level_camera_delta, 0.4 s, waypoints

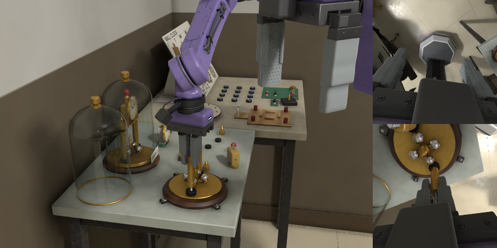R 2 435 870, 1 100 0, 89 -1 -46, 14. L 121 137 446, 0 100 0, -44 0 90, 94. Base. Camera 551, -1 37 93, 100 2 0

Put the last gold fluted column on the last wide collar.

R500500500500500500486 L500500500 B500500500
